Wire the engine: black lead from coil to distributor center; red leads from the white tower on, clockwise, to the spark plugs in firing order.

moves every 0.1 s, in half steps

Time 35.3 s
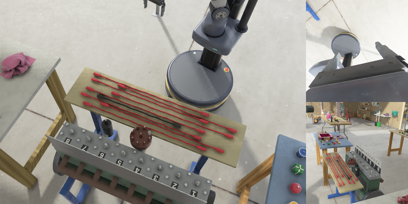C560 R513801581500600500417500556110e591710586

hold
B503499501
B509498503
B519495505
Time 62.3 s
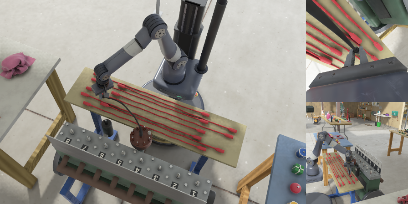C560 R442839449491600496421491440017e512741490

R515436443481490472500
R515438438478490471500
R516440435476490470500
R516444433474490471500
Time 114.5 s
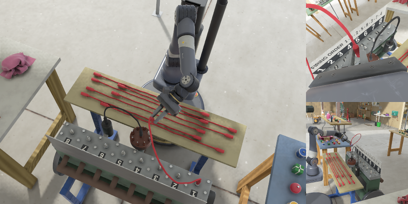C560 R510781386433553447438501579017e547732499

hold
R498500501
hold
hold
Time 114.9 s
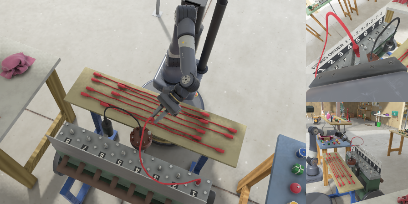C560 R510780386433553448438500579017e547732499

hold
hold
R497500502
hold
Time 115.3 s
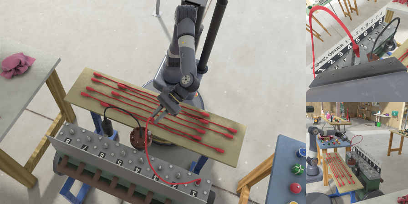C560 R510780386433553448438500579017e547732499

hold
hold
hold
hold
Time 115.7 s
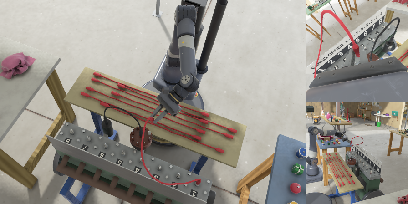C560 R510780386433553448439500579017e547732499

hold
hold
hold
hold
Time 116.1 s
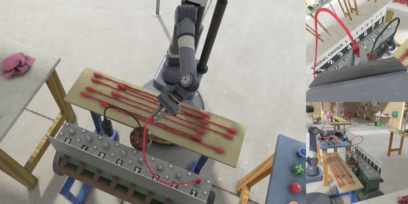C560 R510780386433553448439500579017e547732499

hold
hold
hold
R498512501502500499500
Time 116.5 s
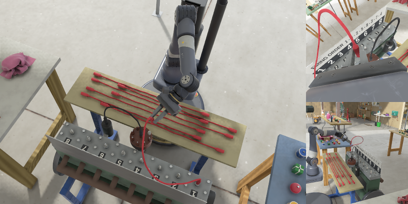C560 R510780386433553448439500579017e547732499

R498530501502500496500
R498560501505500493500
R498582504505500493500
R497594511
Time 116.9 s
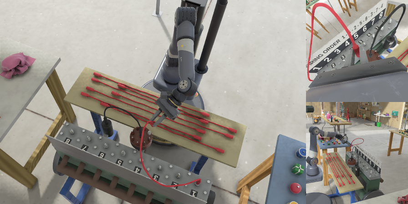C560 R510789386435557449439500579017e547733496

R497598518499500503500
R496594528492500509500
R496590537487500517500
R495574535484500521500
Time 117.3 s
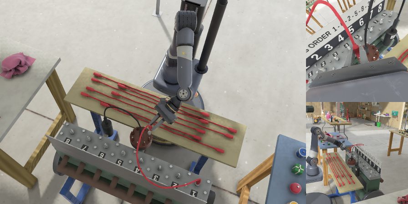C560 R509810390433552448439500579017e547734490

R495558526483500519500
R494536517487500514500
R496518509492500509500
R498508504
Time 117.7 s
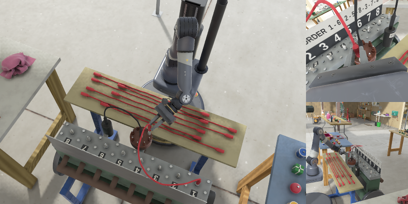C560 R508821395427538443439500579017e548736483

hold
hold
R500504500498500501500
R500512500
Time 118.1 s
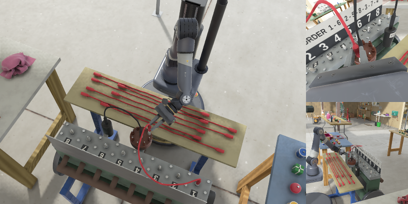C560 R508822395426536443439500579017e548736482

R500518500499500503500
R499520503
R499522503
R498522501
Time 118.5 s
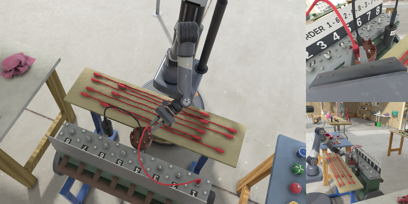C560 R508827395426535443439500579017e549738477

R498522501
R499524503
R501528502
R500532500
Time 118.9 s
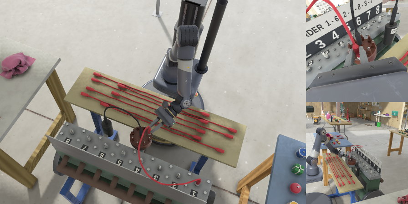C560 R508830395425533442439500579017e549740473

R500526500
hold
R498516501
R498504501
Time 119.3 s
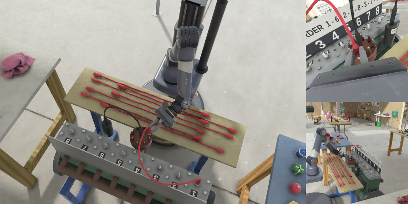C560 R508830395425532442439500579017e549740472

R500500500
R500496500
hold
hold
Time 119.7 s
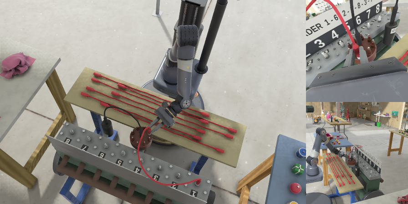C560 R508830395426535443439499579017e549739474

hold
R501498502499500498510
hold
hold
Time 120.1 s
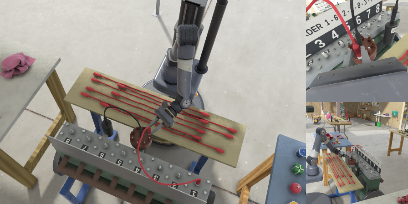C560 R508830395426535443439500579027e549739475

hold
R499500503
R508496509
R523490519
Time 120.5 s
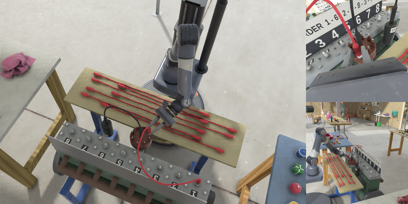C560 R509830395426535443439500579027e549739475

R543482535
R559480546502502499528
R573482550507506492500
R579488544513512483500
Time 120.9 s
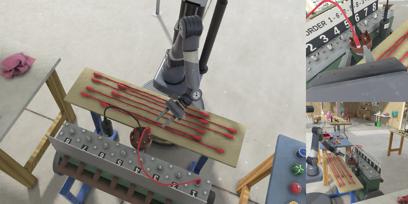C560 R523826406426540446441500581043e553735485

R573490527516516477500
R562496508518518471500
R553500495519518468500
R550500490519518468500
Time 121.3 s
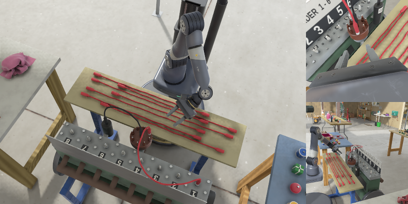C560 R537825407431562462452500588055e554734490

R547500489516518468500
R543502486514516469500
R540500486514516469500
R539500484511518468500
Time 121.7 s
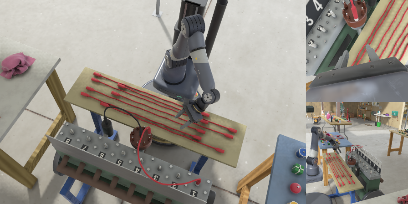C560 R547825404444580478464500593055e555735486

R539502484511518468500
R541502483510518466500
R539502484509518467500
R539500484508518465500
